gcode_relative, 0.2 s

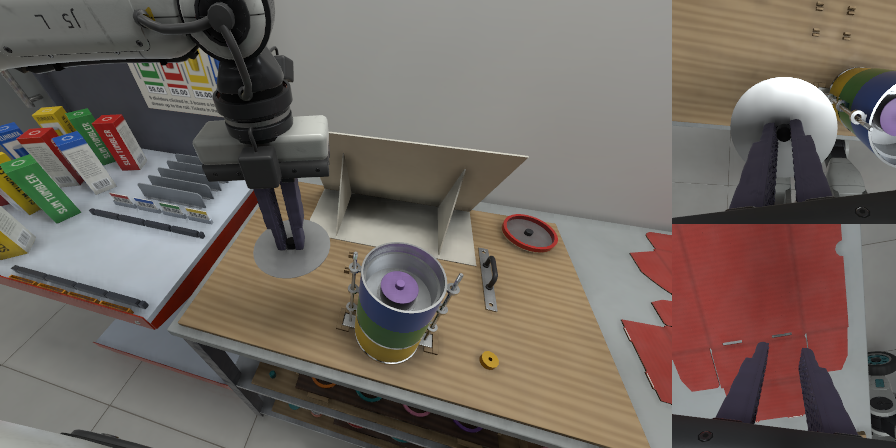R 397 -654 142, 0 0 -100, -94 34 0, 32. L 390 138 241, 1 -5 -100, 21 -98 5, 14. Base. Head 13 45. Camera 149 18 530, 69 15 -71, 22 -98 0

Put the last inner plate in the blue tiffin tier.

T2 G91 G1 X1.6 Y-43.4 Z18.5 A-0.5 B-0.2 C0.0 S0.3
